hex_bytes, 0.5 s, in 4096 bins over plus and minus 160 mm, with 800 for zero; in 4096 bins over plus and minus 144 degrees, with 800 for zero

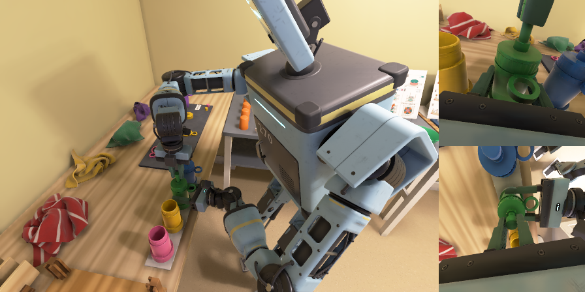R -144 552 544, 0 100 -1, 99 -1 -17, 19. L -145 646 545, -94 17 31, 32 1 95, 57. Base. Camera 718, 0 61 79, 100 -1 0

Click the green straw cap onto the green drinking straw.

7FC800768800800800EA1800800800800800800918800800800
